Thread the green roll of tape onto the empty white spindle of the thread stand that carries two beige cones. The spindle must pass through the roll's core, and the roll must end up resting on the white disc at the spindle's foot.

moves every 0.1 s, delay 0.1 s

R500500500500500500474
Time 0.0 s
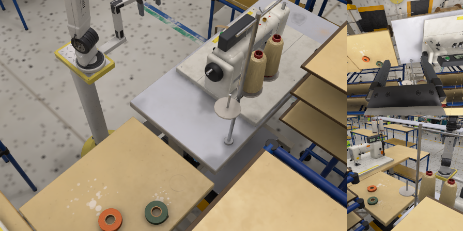C556 R482711503500600500569500572068

R500504494
R499509484498501499500
R499516472497503498500
R498522463495504497500
R497527456495504497500
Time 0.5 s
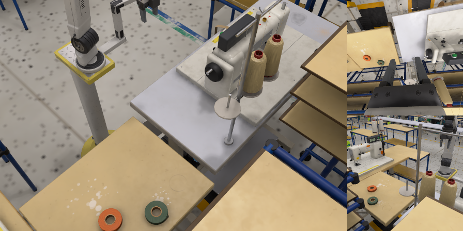C556 R482717492502600496572501570042

R497528453494504496500
R498529452494504496500
R498529452494504496500
R497530452494504497500
R497530452494505497500
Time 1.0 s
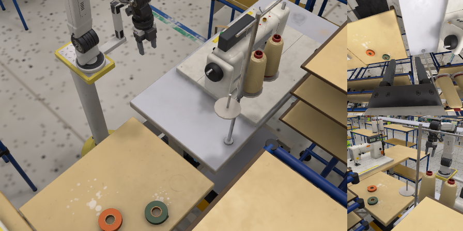C556 R480733467508599485577503564042

R498530452494505496500
R498529452494504496500
R498530452494504496500
R498530452494504496500
R498531452494504497500
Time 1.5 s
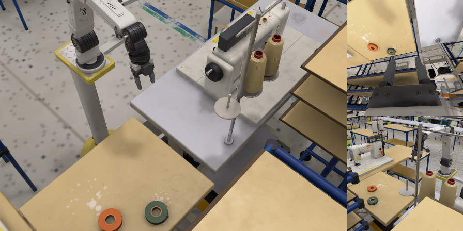C556 R479749442513596475582504558042

R498531453494505497500
R498531453494505496500
R498531453494504496500
R498532453494504496500
R499532454494504496500
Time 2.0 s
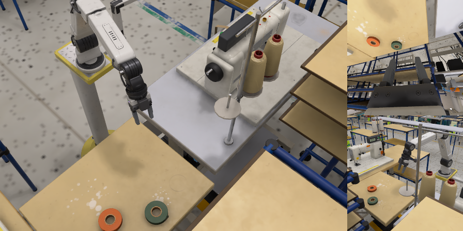C556 R477766417517592464586504550042

R499532454494504496500
R499533455494504497500
R499534455494505497500
R500534456494505496500
R499535456494504496500
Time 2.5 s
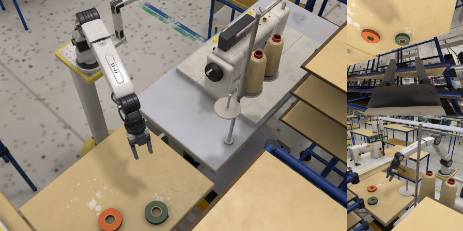C556 R477784393519586453590503543042

R500536457495504496500
R500538459495504496500
R502539461494504496500
R502537465494504497500
R502534472495504497500
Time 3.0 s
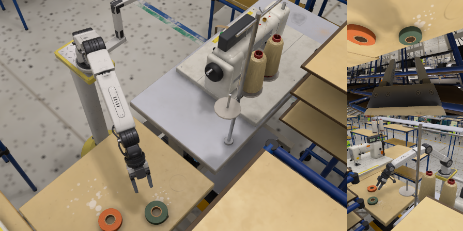C556 R477804371521580444593501536042

R503527481496503498500
R503520488
R502511494499501499500
hold
R500501500
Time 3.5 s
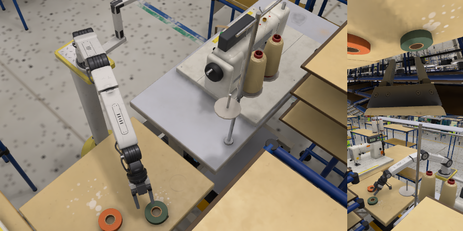C556 R478813365521577440594500533042

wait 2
R501501499
R504508495
R507516491
R507520490
R506519490
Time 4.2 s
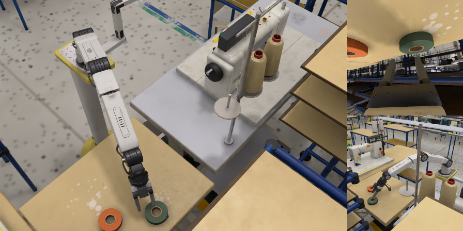C556 R480818362521577440594500533042

R504516492
R502514495
R501510497
R500507498
R500503499
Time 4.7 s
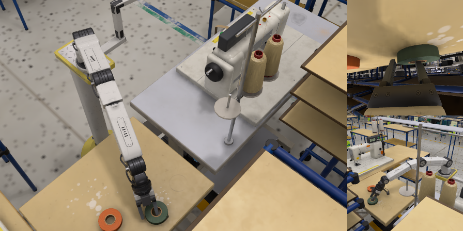C556 R481825360521577440594500533042

hold
hold
R500500500500500500460
R500500500500500500460
R500500500500500500468
